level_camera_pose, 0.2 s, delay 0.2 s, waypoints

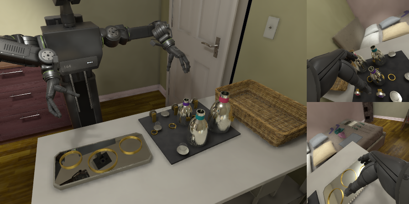R -322 421 629, 77 61 -20, -50 37 -79, 81, tips 13 -10 103, 18 89 104, 3 90 105, -11 90 102, -24 88 86. L 112 398 894, 4 97 -25, -79 18 59, 81, tips 13 10 103, 18 -89 104, 3 -89 105, -11 -90 102, -24 -88 86. Base. Camera 673, 0 55 84, 100 0 0
R419605407577561480450537421081t500500500i500500500m500500500r500500500l500500500 L528600473504597475421518559081t500500500i500500500m500500500r500500500l500500500 B500500500

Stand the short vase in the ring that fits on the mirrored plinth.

L528604468522597490456519588081 B499500500
